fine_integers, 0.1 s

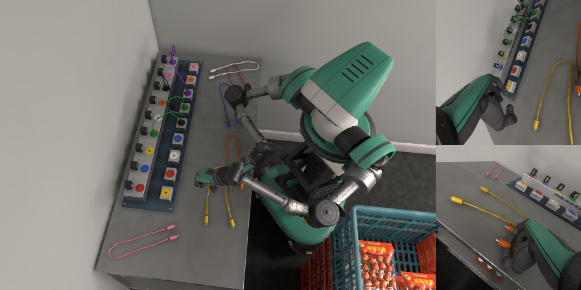R 450 -56 -1, 12 24 -96, 90 -44 0, 4, tips 17 33 107, 18 61 108, 7 43 74, -10 40 66, -21 39 59. L 622 -49 176, 25 8 -96, -31 95 0, 11, tips 18 -28 106, 18 -65 108, 6 -44 74, -10 -40 66, -22 -39 60. Base. Camera 846 467 1412, -25 -45 -86, -86 51 -2
45046,-5551,-126,-25279,-15736,-3546,411,1727,3288,10667,1796,6052,10814,666,4347,7357,-995,4026,6566,-2107,3869,5939,62169,-4911,17629,-4560,28392,585,1141,1750,-2818,10616,1768,-6542,10755,616,-4376,7423,-1032,-4014,6611,-2157,-3905,5972,0,0,0

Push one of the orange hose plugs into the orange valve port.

45031,-5533,-116,-25281,-15737,-3546,96,1777,3428,10518,1896,5550,10664,663,4352,7372,-1005,4036,6560,-2069,3870,5936,62177,-4892,17648,-4560,28392,586,1156,1775,-2750,10662,1761,-6592,10747,613,-4433,7439,-1041,-4021,6622,-2091,-3901,6045,1,7,1
